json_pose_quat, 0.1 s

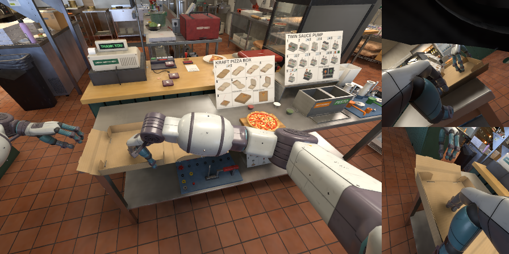R 648 107 27, -3 -5 -100, 72 69 -6, 119, tips 22 -10 152, 30 130 154, 6 130 155. L 778 418 63, 3 -51 -86, -2 86 -51, 39, tips 21 -28 153, 30 -87 154, 6 -88 154. Base. Head -11 42. Camera 184 -18 612, 72 -15 -67, -20 -98 0
{"right": {"position": [0.648, 0.107, 0.027], "rotation": [0.004, -0.394, -0.919, 0.031], "gripper": 0.119, "thumb": [0.022, -0.010, 0.152], "index": [0.030, 0.130, 0.154], "middle": [0.006, 0.130, 0.155]}, "left": {"position": [0.778, 0.418, 0.063], "rotation": [0.010, -0.014, 0.965, -0.263], "gripper": 0.039, "thumb": [0.021, -0.028, 0.153], "index": [0.030, -0.087, 0.154], "middle": [0.006, -0.088, 0.154]}, "base": [0.000, 0.000, 0.000], "head": [-0.200, 0.740]}

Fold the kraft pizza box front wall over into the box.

{"right": {"position": [0.646, 0.105, 0.012], "rotation": [0.023, -0.391, -0.918, 0.060], "gripper": 0.115, "thumb": [0.022, -0.008, 0.153], "index": [0.030, 0.129, 0.153], "middle": [0.007, 0.124, 0.157]}, "left": {"position": [0.780, 0.415, 0.041], "rotation": [0.004, -0.009, 0.966, -0.257], "gripper": 0.040, "index": [0.030, -0.088, 0.154]}}
